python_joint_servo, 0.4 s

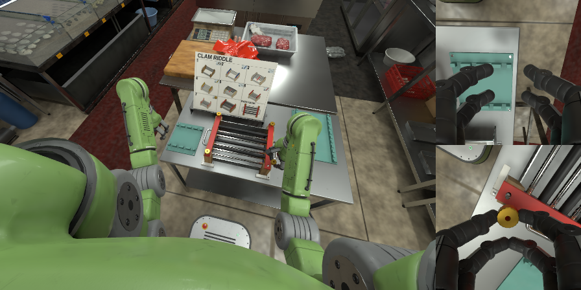R joints -4 -20 59 79 105 165 79, 443 -175 139, 0 0 -100, 87 50 0, 18, tips 18 -17 146, 18 17 146, -18 6 142, -18 -6 142. L joints 27 -18 78 53 119 149 1, 443 385 167, 0 0 -100, 1 100 0, 34, tips 18 25 147, 18 -25 146, -18 -25 147, -18 25 147. Torso joints 765. Base. Head 13 60. Camera 98 16 787, 49 11 -87, 23 -97 0
right.servo_j([-0.062, -0.353, 1.036, 1.384, 1.832, 2.872, 1.375])
right.gripper.move(0.018)
right.move_thumb(0.018, -0.017, 0.146)
right.move_index(0.018, 0.017, 0.146)
right.move_middle(-0.018, 0.006, 0.142)
right.move_ring(-0.018, -0.006, 0.142)
left.servo_j([0.478, -0.311, 1.363, 0.928, 2.071, 2.608, 0.010])
left.gripper.move(0.034)
left.move_thumb(0.018, 0.025, 0.147)
left.move_index(0.018, -0.025, 0.146)
left.move_middle(-0.018, -0.025, 0.147)
left.move_ring(-0.018, 0.025, 0.147)
torso.move(0.765)
base.move(0.000, 0.000, 0.000)
head.move(0.228, 1.045)

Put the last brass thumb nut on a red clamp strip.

right.servo_j([-0.088, -0.367, 1.029, 1.405, 1.827, 2.878, 1.394])
right.gripper.move(0.003)
right.move_thumb(0.018, -0.002, 0.140)
right.move_index(0.018, -0.005, 0.137)
right.move_middle(-0.018, -0.002, 0.138)
right.move_ring(-0.018, 0.002, 0.138)
left.gripper.move(0.035)
left.move_index(0.018, -0.026, 0.146)
left.move_ring(-0.018, 0.026, 0.147)
head.move(0.226, 1.042)
